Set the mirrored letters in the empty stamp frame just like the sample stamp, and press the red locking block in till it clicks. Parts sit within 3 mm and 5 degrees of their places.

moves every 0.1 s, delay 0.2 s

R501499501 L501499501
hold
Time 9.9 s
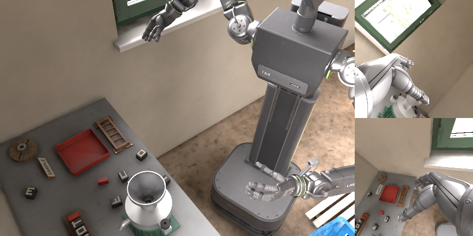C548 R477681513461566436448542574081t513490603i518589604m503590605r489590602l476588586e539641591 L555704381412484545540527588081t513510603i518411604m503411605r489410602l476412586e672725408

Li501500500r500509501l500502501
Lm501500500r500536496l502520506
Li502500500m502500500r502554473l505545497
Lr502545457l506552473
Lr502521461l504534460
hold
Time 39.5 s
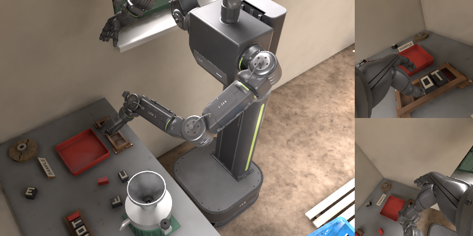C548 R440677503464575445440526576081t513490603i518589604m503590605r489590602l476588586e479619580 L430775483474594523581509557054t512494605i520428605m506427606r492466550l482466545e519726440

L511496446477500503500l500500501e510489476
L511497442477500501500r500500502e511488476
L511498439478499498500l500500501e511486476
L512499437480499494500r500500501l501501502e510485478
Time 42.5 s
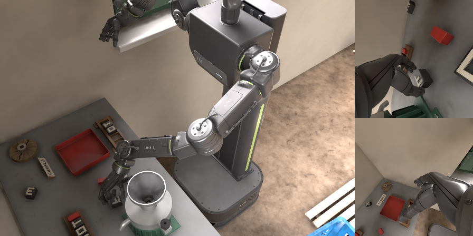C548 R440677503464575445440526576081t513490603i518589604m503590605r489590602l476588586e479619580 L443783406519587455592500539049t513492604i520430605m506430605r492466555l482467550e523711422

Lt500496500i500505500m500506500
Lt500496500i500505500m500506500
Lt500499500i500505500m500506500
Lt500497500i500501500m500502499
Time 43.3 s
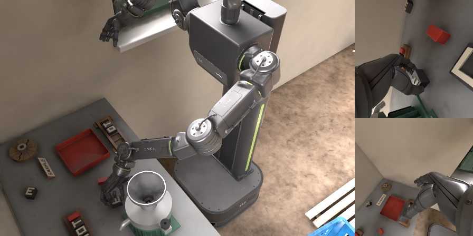C548 R440677503464575445440526576081t513490603i518589604m503590605r489590602l476588586e479619580 L443785406519587455592500539037t513488605i520438605m506438605r492466555l482467550e523712423

Lm500511497r500500498l501500498
Lr500500498
Lr500500498l500500498
L501497501
L501493501r500500498l500500498
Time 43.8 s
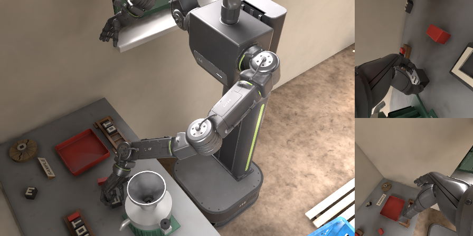C548 R440677503464575445440526576081t513490603i518589604m503590605r489590602l476588586e479619580 L443785406519587455592500539035t513486604i520438605m505438605r492467551l483467546e523712423

L501482500
L501467500
L501452500m500510497r500499498l500499499
L501441500e504468483
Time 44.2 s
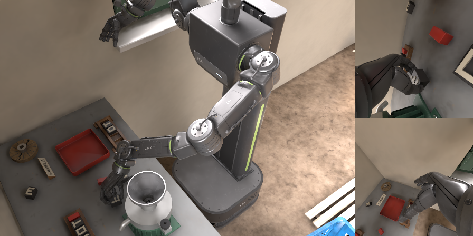C548 R440677503464575445440526576081t513490603i518589604m503590605r489590602l476588586e479619580 L443782406519587455592500539035t513486604i520438605m505438605r492467549l483467545e523711422

L501442501
L501452500
L501468500r499499499l500499499
L501483500
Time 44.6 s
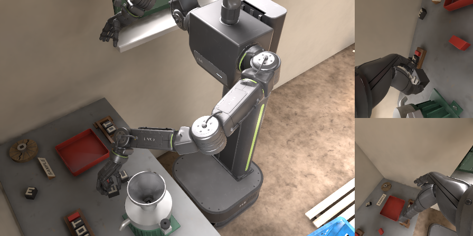C548 R440677503464575445440526576081t513490603i518589604m503590605r489590602l476588586e479619580 L443763406518587455592500538035t513486604i520438605m506438605r492466548l482466544e525701416

hold
hold
hold
hold
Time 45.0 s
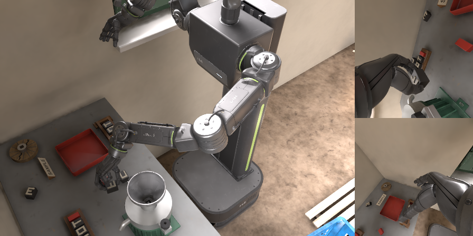C548 R440677503464575445440526576081t513490603i518589604m503590605r489590602l476588586e479619580 L443758406519587455592500539035t513486604i520438605m506438605r491465547l482465543e526697414

B504504495
B510510486
B518517475
B526524466
B533530457
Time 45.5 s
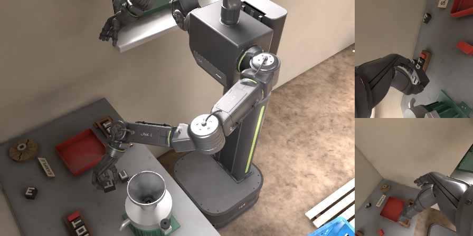C548 R439677504462575446442527577081t513490603i518589604m503590605r489590602l476588586e480619579 L439757406517587454593500536035t513486604i520438605m506438605r491465547l482465543e524697412

B538535450
B542539443
B546542438
B549543435
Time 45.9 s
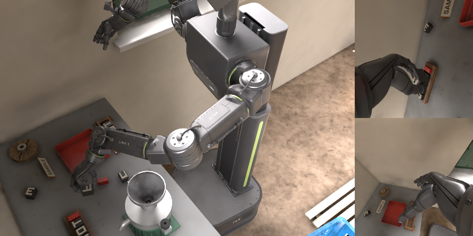C548 R433677499455575452453526584081t513490603i518589604m503590605r489590602l476588586e483619570 L419758403511587453597500523035t513486604i520438605m506438605r491465547l482465543e506698399

B551544434
B551545434
B550544435
B547542438
